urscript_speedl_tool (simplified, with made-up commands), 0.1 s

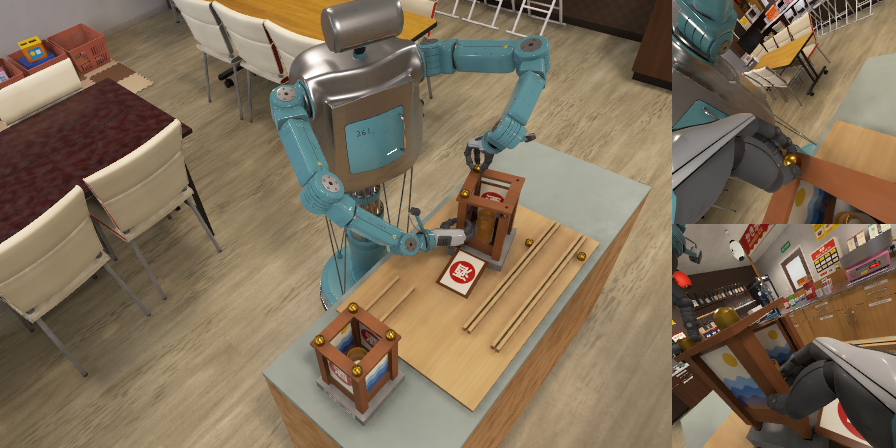R 269 1145 1051, 44 34 83, 88 1 -47, 18, tips 16 29 124, 21 62 125, 4 64 125. L 327 1022 1158, -1 100 -2, 45 -2 -89, 13, tips 19 -35 124, 29 -64 126, 5 -62 125. Base. Camera 2101, -7 73 68, 100 10 0

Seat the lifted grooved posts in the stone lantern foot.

right: speedl(in_tool([-0.004, -0.001, 0.003, 0.00, 0.00, 0.00]), a=5)
right: rq_move(246)
right: set_thumb([0.000, 0.000, 0.000])
right: set_index([0.000, 0.000, 0.000])
right: set_middle([0.000, 0.000, 0.000])
left: speedl(in_tool([0.001, -0.001, 0.005, 0.00, 0.00, 0.00]), a=5)
left: rq_move(255)
left: set_thumb([0.000, 0.000, 0.000])
left: set_index([0.000, 0.000, 0.000])
left: set_middle([0.000, 0.000, 0.000])
set_base([0.000, 0.000, 0.00])
